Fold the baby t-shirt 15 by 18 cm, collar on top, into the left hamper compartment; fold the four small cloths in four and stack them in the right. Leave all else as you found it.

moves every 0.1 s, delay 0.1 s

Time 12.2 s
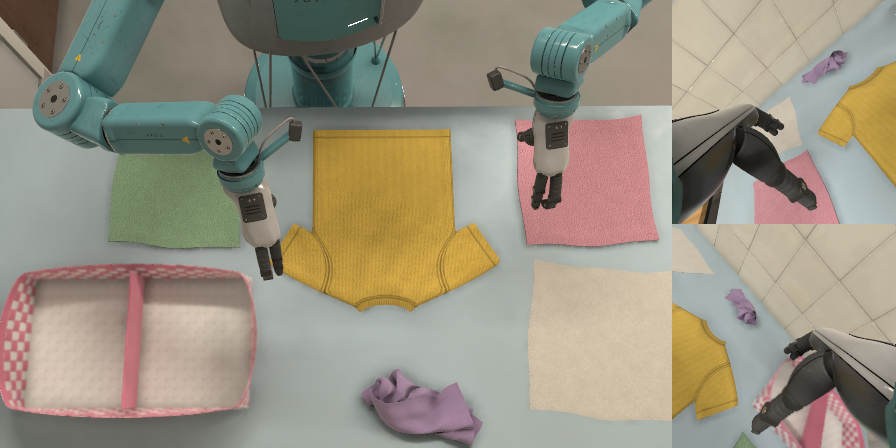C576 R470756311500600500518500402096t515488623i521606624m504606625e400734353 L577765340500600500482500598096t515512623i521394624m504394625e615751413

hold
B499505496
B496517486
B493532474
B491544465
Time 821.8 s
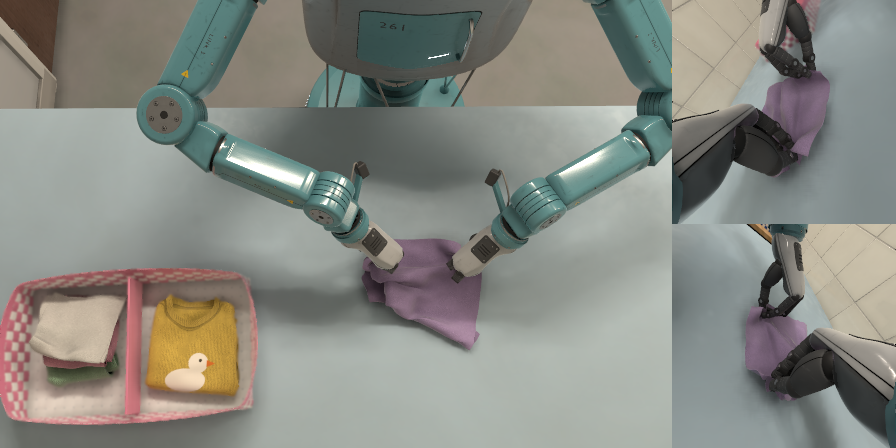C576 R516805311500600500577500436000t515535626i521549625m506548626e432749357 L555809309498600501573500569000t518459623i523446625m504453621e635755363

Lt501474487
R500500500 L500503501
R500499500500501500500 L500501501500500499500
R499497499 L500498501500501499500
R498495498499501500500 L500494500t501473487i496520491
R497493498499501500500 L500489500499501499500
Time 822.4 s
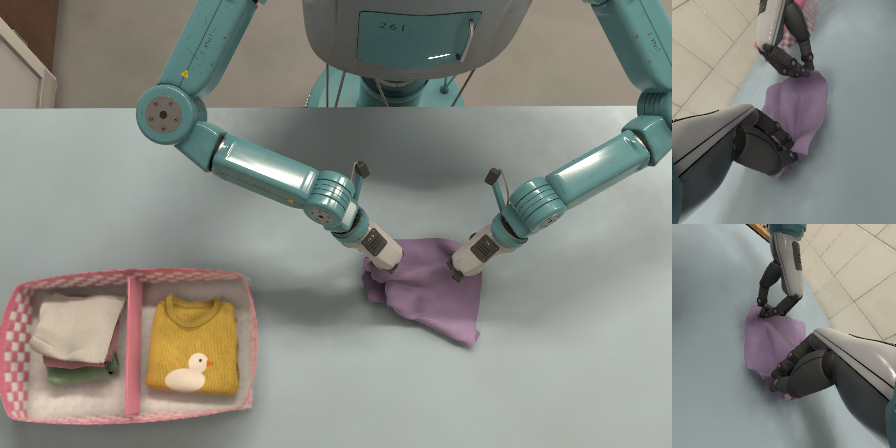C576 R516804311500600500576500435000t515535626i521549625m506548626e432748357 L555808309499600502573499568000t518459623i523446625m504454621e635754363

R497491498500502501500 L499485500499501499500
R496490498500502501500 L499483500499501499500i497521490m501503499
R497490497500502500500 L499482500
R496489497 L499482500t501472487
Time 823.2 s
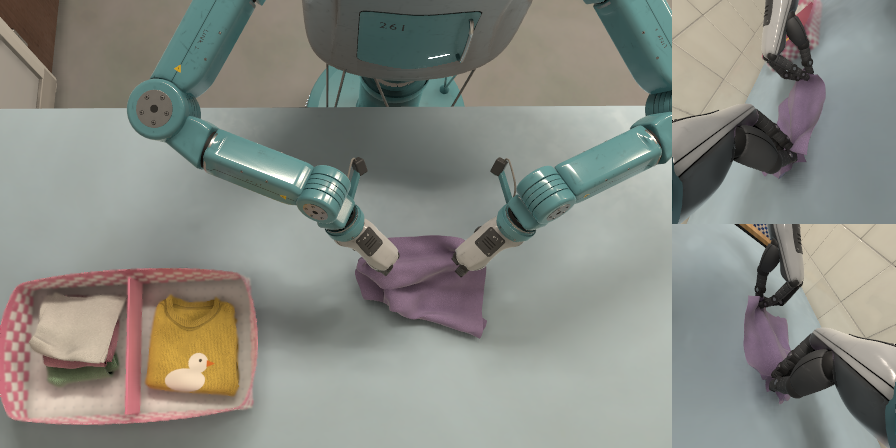C576 R513794309500600500573500432000t515535626i521549625m506548626e430744357 L555794309501600500574499567000t517459624i521446626m505453622e636749361

R498476495500502500500 L498476496
R497474495e499484496 L499474494500499500500
R497473495 L499473493500499500500
R497472494500501500500 L499474493500498500500m500504498
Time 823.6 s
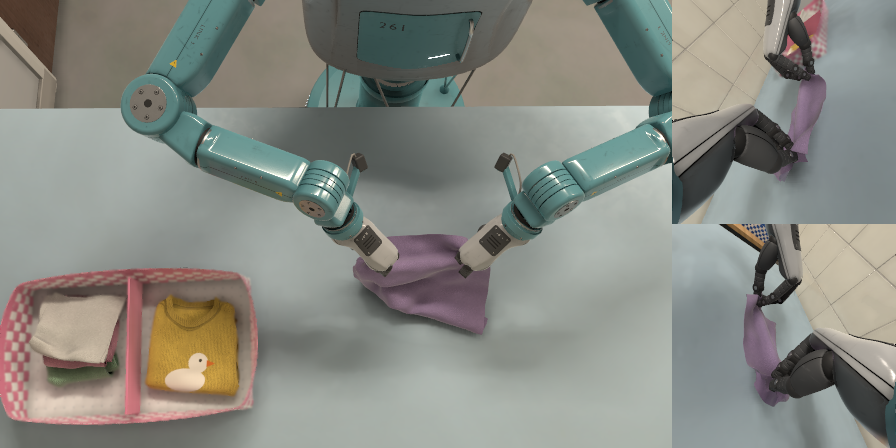C576 R512783307500600499572500431000t515535626i521549625m506548626e429739356 L554783307501600500573500568000t518459624i522446626m505453622e635745358

R497472493 L499474493
R497472493500501500500 L499474493500499500500
R496474493500501501500 L498475493500498500500i497523489e495484492
R496475493500502500500 L498475492
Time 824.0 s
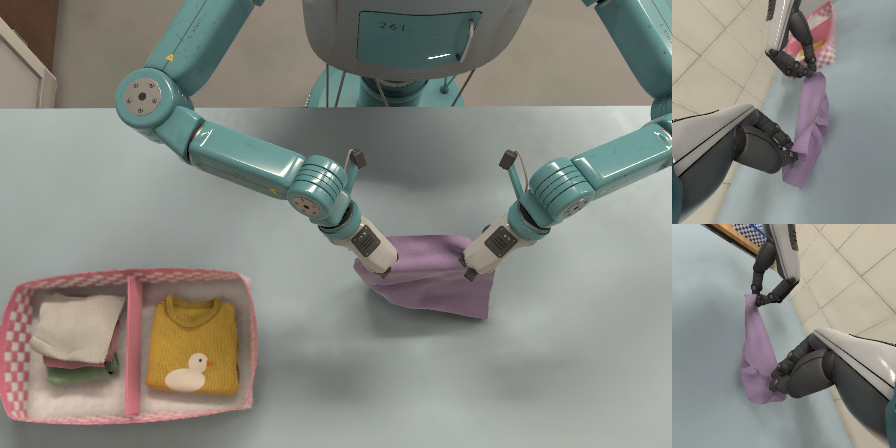C576 R511771304500600499571500430000t515535626i521549625m506548626e429733354 L553772304500600500572500570000t518459624i522446626m504454622e633740355

R496475493 L498476492500499500500
R495475491500501500500 L497475491500499500500
R494474490500501501500 L495474490500498500500
R493474489500502500500 L494474489
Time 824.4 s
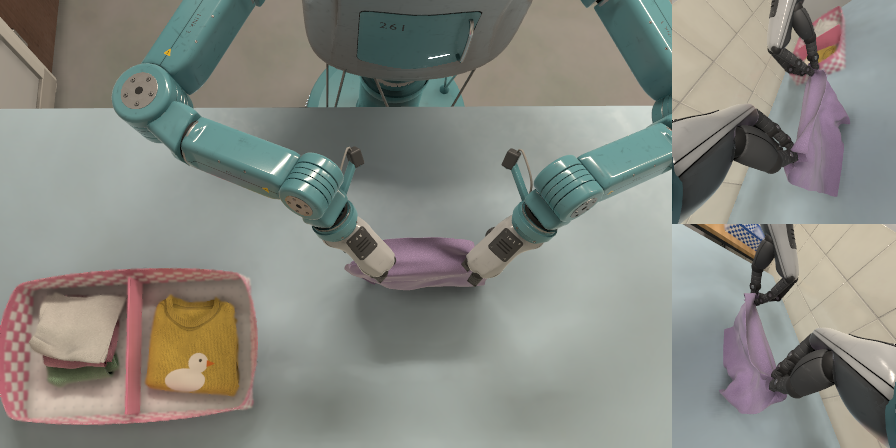C576 R509759300500600500569500428000t515535626i521549625m506548626e431727353 L552760300500600500570500572000t518459624i522446626m504454622e629732351

R493474489500502500500 L493474488500499500500
R492476488e503484498 L493475488500498499500
R492478487500501500500 L493478487
R491481487500502500500 L492482487500499500500
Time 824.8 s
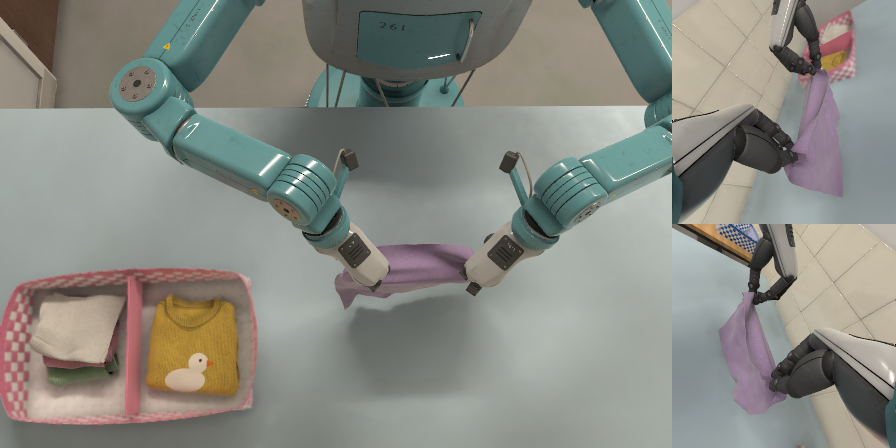C576 R505748295500600500568500427000t515535626i521549625m506548626e432721352 L549749294501600500568499573000t518459624i522446626m504454622e623726347

R491486487 L491487487500499500500
R491490487500501500500 L491491487499498500500
R490495486500502500500 L491495486
R488498485 L489497485500499500500
